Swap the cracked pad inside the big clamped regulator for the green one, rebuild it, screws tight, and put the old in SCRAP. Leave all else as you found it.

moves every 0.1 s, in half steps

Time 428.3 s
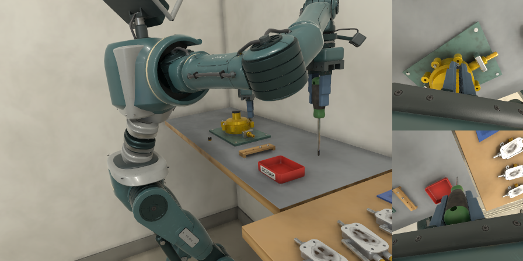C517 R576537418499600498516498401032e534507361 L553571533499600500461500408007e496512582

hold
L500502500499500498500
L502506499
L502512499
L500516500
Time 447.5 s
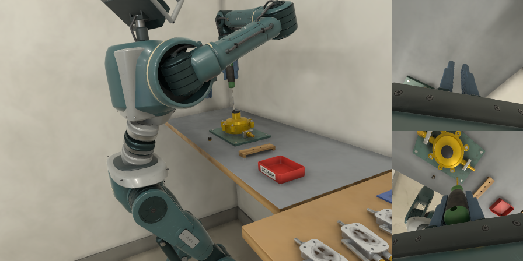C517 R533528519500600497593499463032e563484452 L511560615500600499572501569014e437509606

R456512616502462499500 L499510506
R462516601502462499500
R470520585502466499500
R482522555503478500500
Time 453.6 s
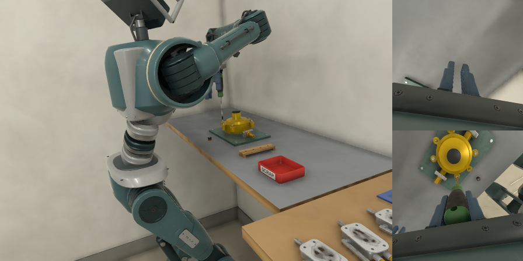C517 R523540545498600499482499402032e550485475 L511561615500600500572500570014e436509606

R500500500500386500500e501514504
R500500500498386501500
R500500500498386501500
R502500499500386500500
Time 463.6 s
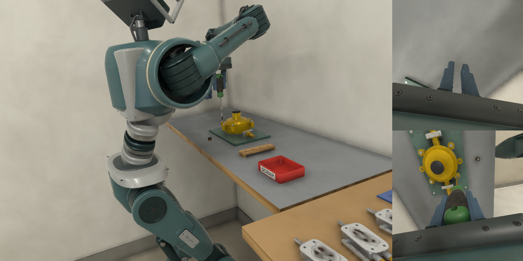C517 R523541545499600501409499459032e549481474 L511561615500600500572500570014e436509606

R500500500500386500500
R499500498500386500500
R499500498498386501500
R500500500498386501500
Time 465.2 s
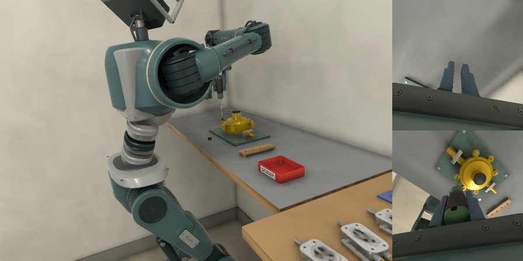C517 R523542545500600498596499473032e551493477 L511561615500600500572500570014e436509606

R500504500499596498500
R500504500502614499500
R500504500502616499500e499484496
R500504500500618500500
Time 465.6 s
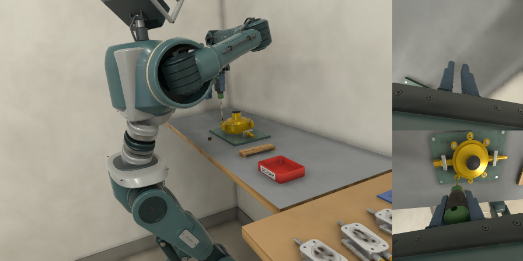C517 R523542545499600498541499409032e551491476 L511561615500600500572500570014e436509606

R500504500500618500500
R500504500500616500500
R500504500502616499500
R500504500502616499500e497478492
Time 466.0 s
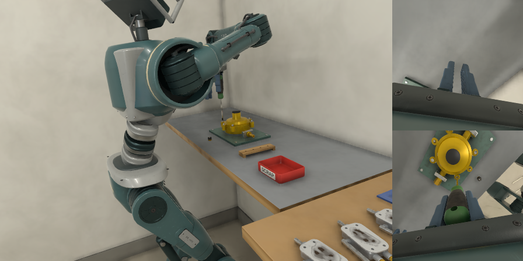C517 R523542545498600499458499409032e551488475 L511561615500600500572500570014e436509606

R500504500500616500500
R500504503500616500500
R498504501502616499500
R498504501502618499500
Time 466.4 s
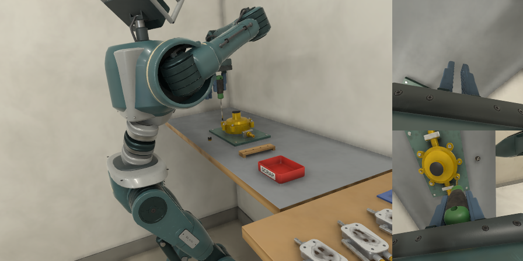C517 R523542545499600501404499472032e549483474 L511561615500600500572500570014e436509606

R501504502503616500500
R501504502502618499500e488472497
R501504502502618499500
R500504503502618499500
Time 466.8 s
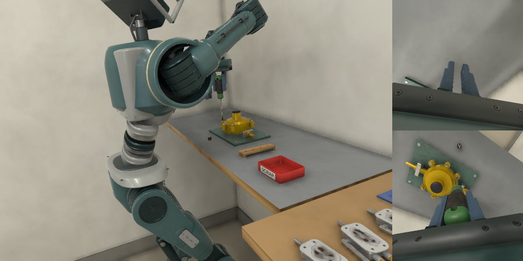C517 R523542545500600501416499554032e547477474 L511561615500600500572500570014e436509606

R501504502502616499500
R501504502502616499500e477468500
R501504502502618499500
R498504501502618499500
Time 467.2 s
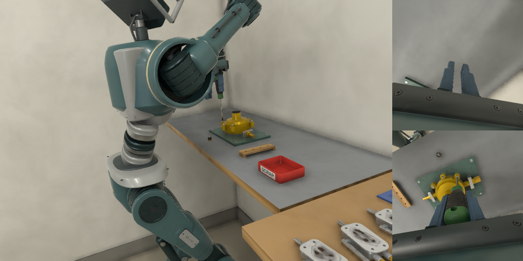C517 R523542545501600501476499597032e542471474 L511561615500600500572500570014e436509606

R501502502502610499500
R501496502502568499500
R501490502502518499500
R500488503502458499500
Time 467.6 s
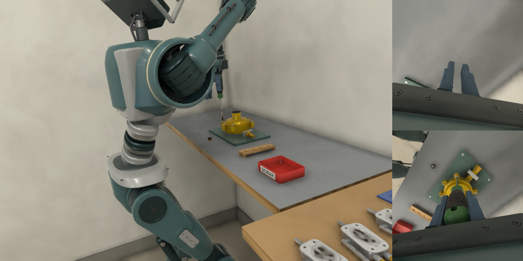C517 R523541546502600501521499598032e539468474 L511561615500600500572500570014e436509606

R500494500500410500500
R500500500500390500500
R500500500500386500500
R500500500500384500500
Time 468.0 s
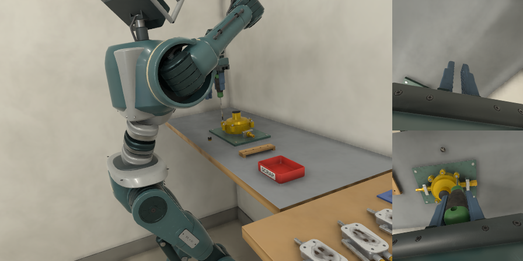C517 R523541546501600502443499582032e544473473 L511561615500600500572500570014e436509606

R499500498498386501500
R500500500498386501500e514524502
R500500500500386500500
R500500500500386500500
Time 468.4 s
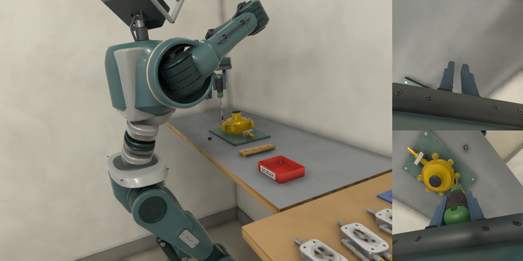C517 R523541545499600502401499511032e548478474 L511561615500600500572500570014e436509606

R500500500500386500500
R500500500498386501500
R499500498498386501500
R497500500498386501500
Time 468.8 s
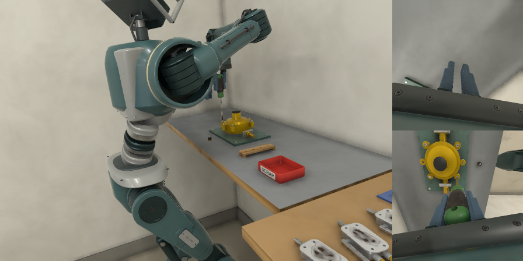C517 R523541545498600500426499433032e550484474 L511561615500600500572500570014e436509606

R500500500500384500500
R500500500500386500500
R499500498498386501500e501512504
R500500500498386501500
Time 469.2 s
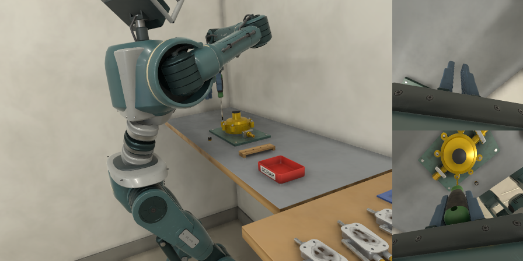C517 R523541545499600498503499400032e551488476 L511561615500600500572500570014e436509606

R500500500498384501500
R500500500500386500500
R500498500500386500500
R500498500498386501500
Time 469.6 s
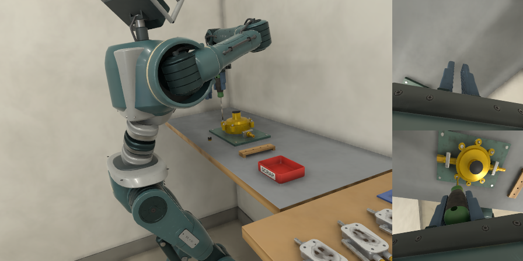C517 R523541545500600498577499436032e551491477 L511561615500600500572500570014e436509606

R500502500498394501500
R500508500500432500500
R500514500500474500500
hold
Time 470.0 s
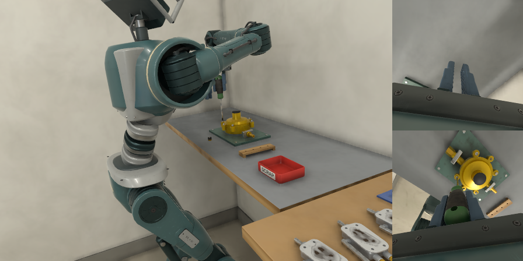C517 R523542545501600498596499473032e551494477 L511561615500600500572500570014e436509606

hold
R500504500
hold
R500504500500508500500
R502504499500548500500
R500504500502592499500
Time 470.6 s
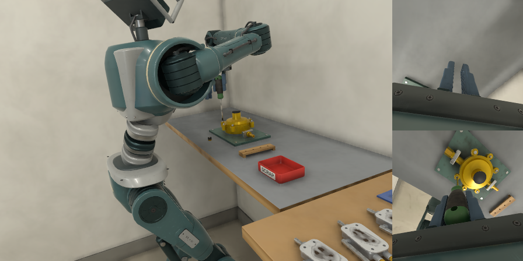C517 R523542545500600498591499459032e551494477 L511561615500600500572500570014e436509606

R500504500502612499500
R500504500500616500500e498482497
R500504500500618500500
R500504500500616500500
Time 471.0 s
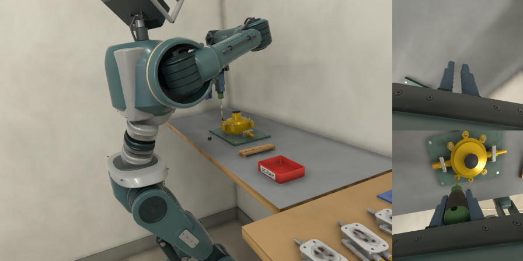C517 R523542545499600498531499405032e551490476 L511561615500600500572500570014e436509606

R500504500500616500500
R500504500500616500500
R498504501502618499500
R498504501502618499500
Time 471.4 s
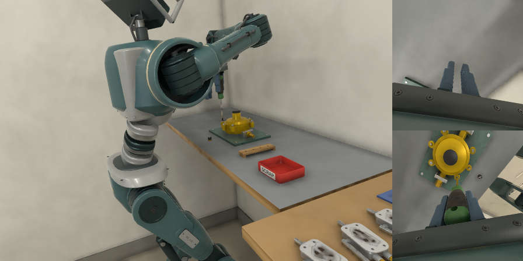C517 R523542545498600499449499414032e551487475 L511561615500600500572500570014e436509606

R500504503502618499500
R501504502500616500500
R501504502502616499500e492474493
R500504500502616499500
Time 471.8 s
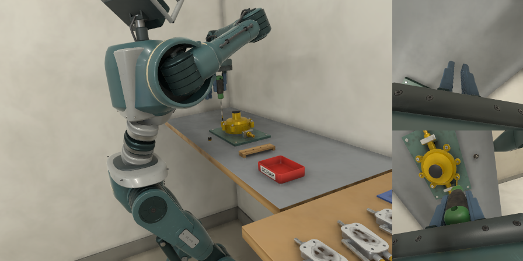C517 R523542545499600500402499483032e549483474 L511561615500600500572500570014e436509606

R500504500502616499500
R501504502502618499500
R501504502502618499500
R501504502502616499500
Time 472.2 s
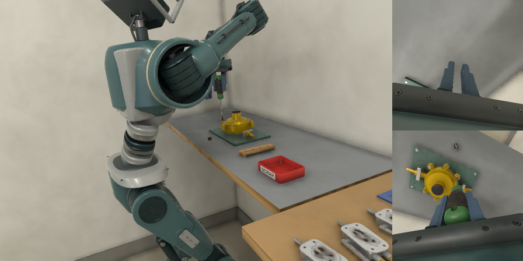C517 R523542545500600501423499563032e547477474 L511561615500600500572500570014e436509606

R501504502502616499500e477468500
R501504502502616499500
R500504503502618499500
R501502502500608497500
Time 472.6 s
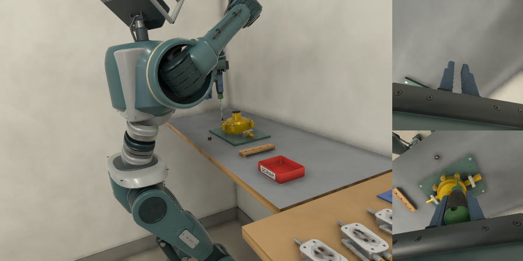C517 R523543545501600501497499600032e542471474 L511561615500600500572500570014e436510606

R501496502502568499500
R500490500502520499500
R501488502502458499500
R500494500500410500500
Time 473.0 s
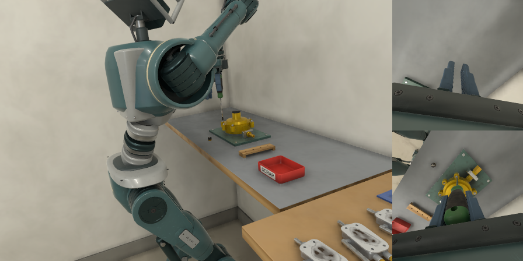C517 R523541545502600501513499599032e541469474 L511561615500600500572500570014e436510606

R500500500498390501500
R498500501500386500500
R498500501500386500500
R500500500500386500500
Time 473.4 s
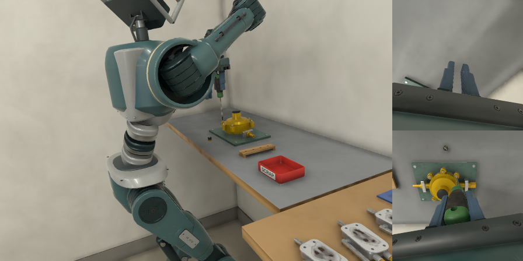C517 R523541546501600502443499582032e546476474 L511561615500600500572500570014e436510606

R500500500498388501500
R499500498498386501500
R500500500498386501500e511520501
R500500500500386500500
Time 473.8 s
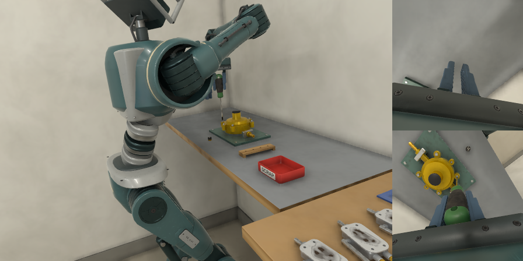C517 R523541545499600501401499512032e549481474 L511561615500600500572500570014e436509606

R500500500500384500500
R499500498498386501500
R499498498498386501500
R499500498498386501500
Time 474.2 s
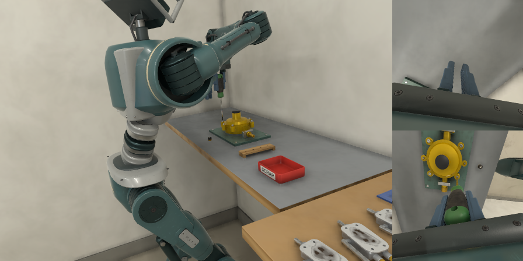C517 R523541545498600500434499425032e551486475 L511561615500600500572500570014e436509606

R500500500498386501500
R500500500500386500500
R500500500500384500500
R500500500498386501500
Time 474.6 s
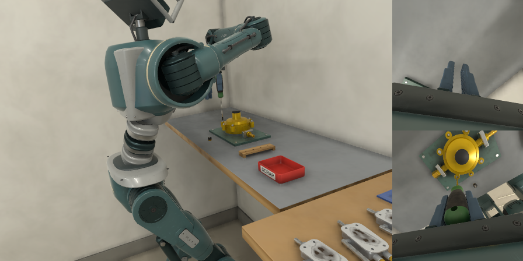C517 R523541545499600499513499401032e551490476 L511561615500600500572500570014e436509606

R500500500498384501500
R500500500498384501500
R502500499500386500500
R500500500500394500500e500504500
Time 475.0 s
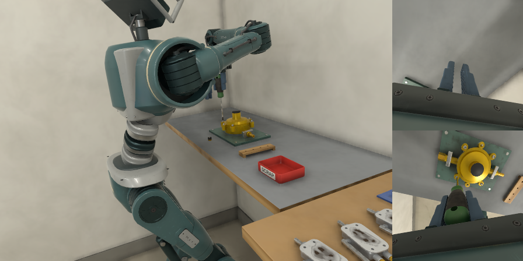C517 R523541545500600498584499445032e551493477 L511561615500600500572500570014e436509606

R500508500500432500500
R500514500
R500510500
R501504502500500500500
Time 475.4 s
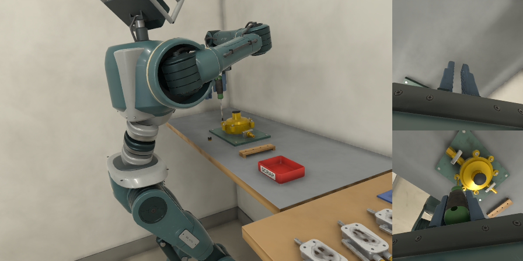C517 R523542545501600498596499472032e552494477 L511561615500600500572500570014e436509606

hold
hold
R500504500500550497500
R500504500502598499500
